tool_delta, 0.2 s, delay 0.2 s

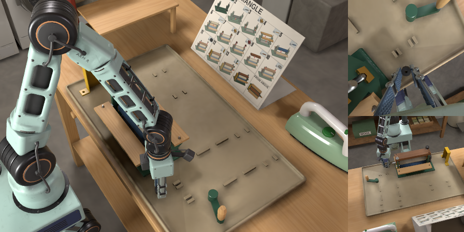R -39 1068 659, 0 100 1, 24 1 -97, 28. Base. Camera 1112, 0 75 66, 100 0 0

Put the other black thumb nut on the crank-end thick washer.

R500499430499500477472 B500500500
